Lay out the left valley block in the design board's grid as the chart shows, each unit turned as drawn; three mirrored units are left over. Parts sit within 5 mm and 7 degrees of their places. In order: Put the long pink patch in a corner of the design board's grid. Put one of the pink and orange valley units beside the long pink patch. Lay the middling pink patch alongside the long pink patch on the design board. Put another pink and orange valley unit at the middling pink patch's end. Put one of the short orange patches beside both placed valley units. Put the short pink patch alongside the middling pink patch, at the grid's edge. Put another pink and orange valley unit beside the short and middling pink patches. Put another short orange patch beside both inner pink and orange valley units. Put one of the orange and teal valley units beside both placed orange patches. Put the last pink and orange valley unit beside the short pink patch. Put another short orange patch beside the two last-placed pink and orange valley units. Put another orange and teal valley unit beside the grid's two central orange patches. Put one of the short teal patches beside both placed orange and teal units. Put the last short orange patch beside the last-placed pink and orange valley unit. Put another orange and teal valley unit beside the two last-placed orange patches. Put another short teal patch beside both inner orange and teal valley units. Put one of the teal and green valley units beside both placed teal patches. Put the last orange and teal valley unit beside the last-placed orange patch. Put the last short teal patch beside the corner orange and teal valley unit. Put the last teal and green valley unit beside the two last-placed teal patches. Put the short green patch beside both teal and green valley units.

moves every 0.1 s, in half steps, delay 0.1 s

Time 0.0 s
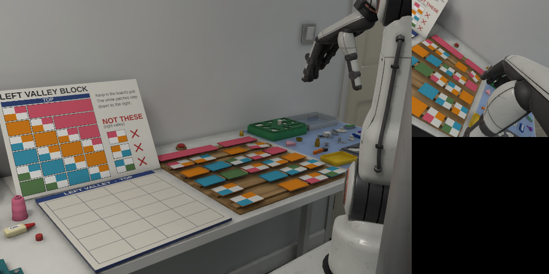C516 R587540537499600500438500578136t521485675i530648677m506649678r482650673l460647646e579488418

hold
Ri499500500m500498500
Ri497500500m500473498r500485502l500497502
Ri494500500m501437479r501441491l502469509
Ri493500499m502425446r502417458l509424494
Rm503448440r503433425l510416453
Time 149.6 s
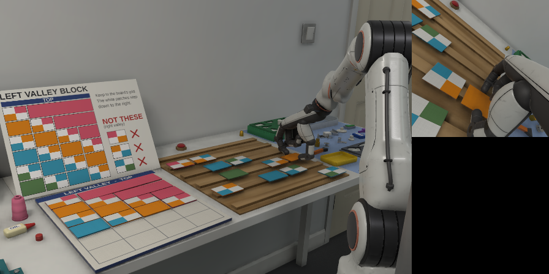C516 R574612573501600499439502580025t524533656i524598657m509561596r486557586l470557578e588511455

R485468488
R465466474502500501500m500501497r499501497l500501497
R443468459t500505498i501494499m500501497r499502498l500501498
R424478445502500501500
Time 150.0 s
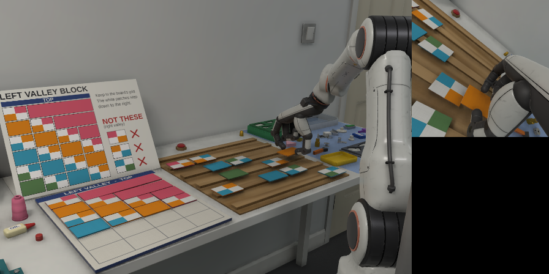C516 R567605568501600500440501580025t524533656i524597657m509562592r486558583l470558575e585508448

R415488437501500503500
R412496434501498503500m500501500r500502499
R412498432501498503500
R415498431503500503500
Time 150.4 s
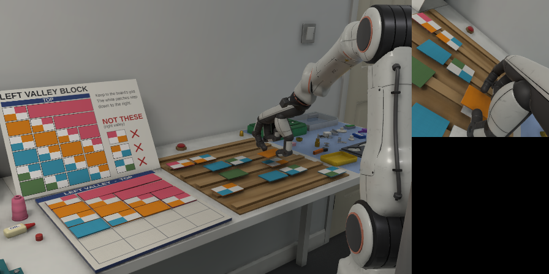C516 R548604555500600501439499579026t523533655i524597657m509563592r486560582l469558574e581504435

R414498429503500503500
R415498427503498503500
R417498426503498503500
R420498423502500505500
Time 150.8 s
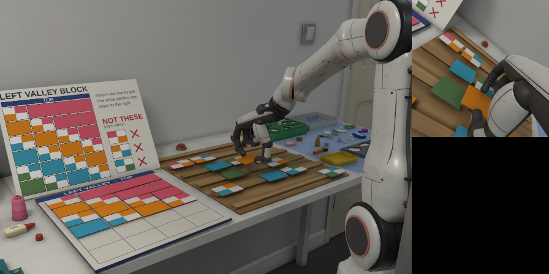C516 R530604539498600504439495579026t523533655i524597657m509563592r486560582l469558574e581502422

R421498421502500505500
R426498420
R427498416501498503500
R430498413502498505500
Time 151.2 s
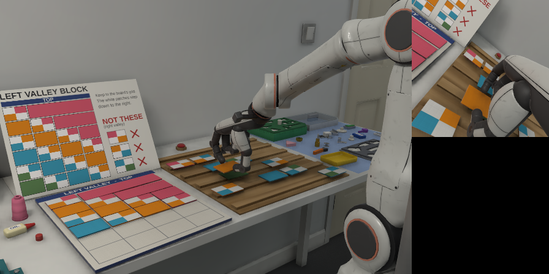C516 R514604522496600507439493579026t523533655i524597657m509563592r486560582l469558574e585502411

R432500410502498505500
R440504411
R446508411500500504500
R453510409
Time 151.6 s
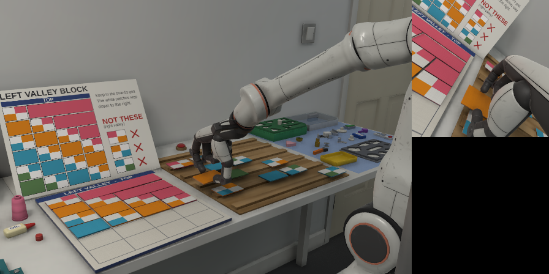C516 R501605503494599509439489579026t523533655i524597657m509563592r486560582l469558574e592503405

R457512404499498504500
R465514407499498502500
R475516415
R487512439497500501500
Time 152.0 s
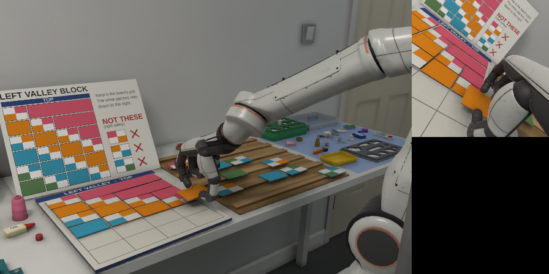C516 R493607483493599511439487578026t523533655i524597657m509563592r486560582l469558574e601504404

R494510466
R497506486497500501500
hold
R502502501
